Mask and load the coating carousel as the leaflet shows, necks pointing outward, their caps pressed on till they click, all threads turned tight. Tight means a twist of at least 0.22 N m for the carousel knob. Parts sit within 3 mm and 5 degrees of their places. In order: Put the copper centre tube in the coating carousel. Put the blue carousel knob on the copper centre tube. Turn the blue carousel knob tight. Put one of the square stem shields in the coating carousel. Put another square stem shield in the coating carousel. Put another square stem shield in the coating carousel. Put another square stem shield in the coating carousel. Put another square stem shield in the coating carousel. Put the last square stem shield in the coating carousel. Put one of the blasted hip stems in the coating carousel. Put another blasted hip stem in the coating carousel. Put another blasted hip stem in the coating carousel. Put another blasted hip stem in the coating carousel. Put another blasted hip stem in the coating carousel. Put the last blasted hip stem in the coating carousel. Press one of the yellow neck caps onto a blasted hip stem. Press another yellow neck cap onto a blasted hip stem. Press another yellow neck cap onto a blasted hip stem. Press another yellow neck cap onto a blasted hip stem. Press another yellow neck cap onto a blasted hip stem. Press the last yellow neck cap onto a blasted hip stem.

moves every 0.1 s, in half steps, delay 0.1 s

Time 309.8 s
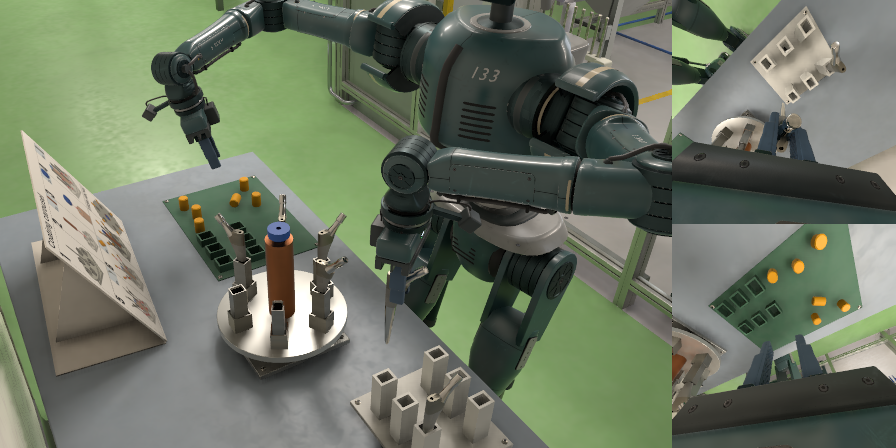C535 R442683564529596506481500598032e469620621 L526667441499600501460500408015e597604412

L450492522500536500500
L450490522500536500500
L450490522500536502500
L450492520500536502500e452492518
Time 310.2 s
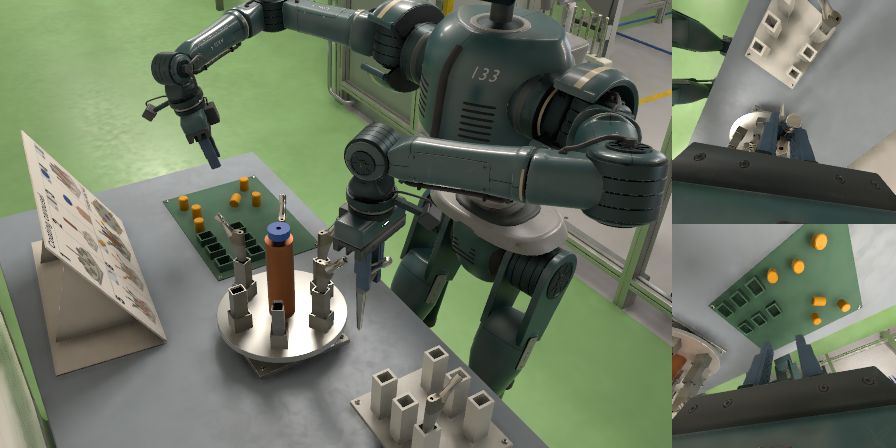C535 R442683564529596506481500598032e469620621 L515665445500600501436500423015e584603415

L450492520500536500500
L450490522500536500500
L450490522500536500500
L452492520500536500500
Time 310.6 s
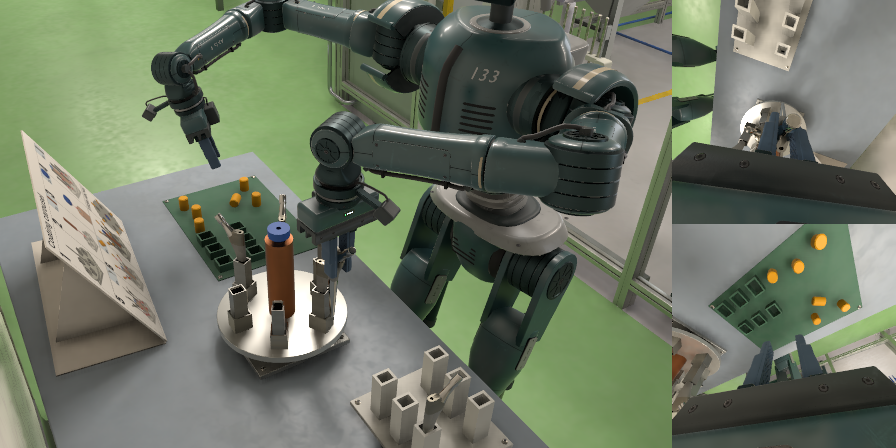C535 R442683564529595506481500598032e469620621 L503664450500600501417500444015e573602419

L452492520500536500500
L450492522500536502500
L450492522500536502500
L450494522500536500500
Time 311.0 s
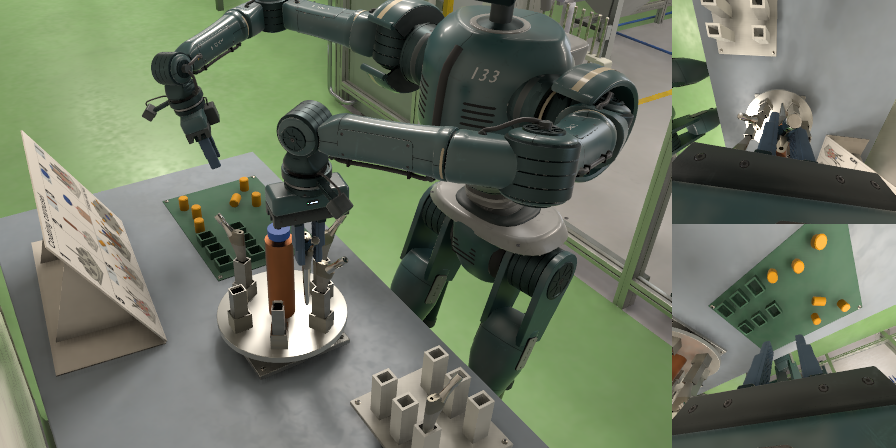C535 R442683564529596506481500598032e469620621 L492662454500600501405500469015e563603424

L450496522500536500500
L456506518500532502500
L466516514500526502500
L480516508500516500500
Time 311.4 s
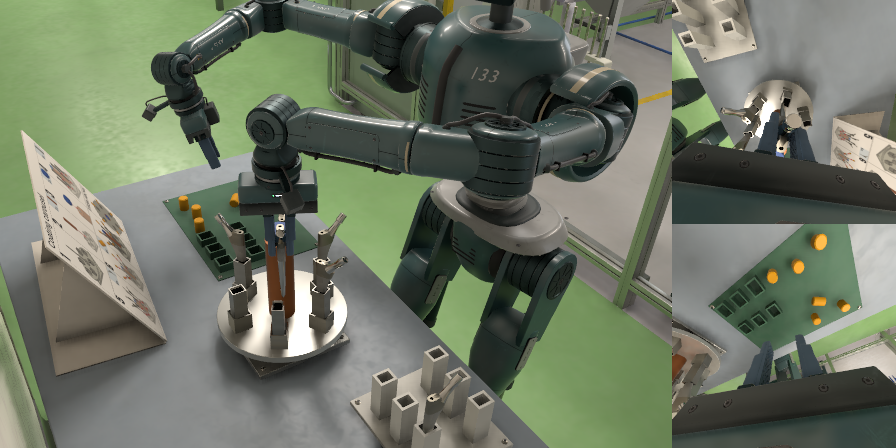C535 R442683564529596506481500598032e469620621 L482663458500600501400500494015e553605431

L492508502
L500504500
hold
hold
